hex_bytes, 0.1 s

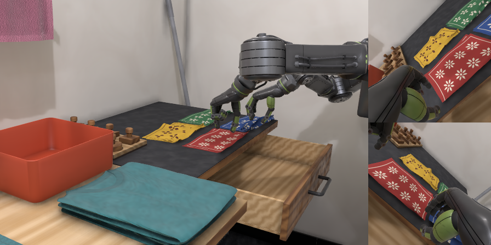R 277 367 1383, -17 98 6, -92 -18 35, 28, tips 15 25 124, 21 68 125, 5 68 125, -13 69 122, -28 70 109. L 140 350 1208, 0 100 0, 77 0 -64, 26, tips 15 -19 125, 15 -75 126, 7 -44 75, -10 -40 66, -21 -39 60. Base. Camera 1201, 1 27 96, 100 -2 0

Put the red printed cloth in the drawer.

7F086A803894802811B698008008008008008008008008008008008008008008007FC7FF801800800800BBE800800800800800800800800800800800800800800800800800800
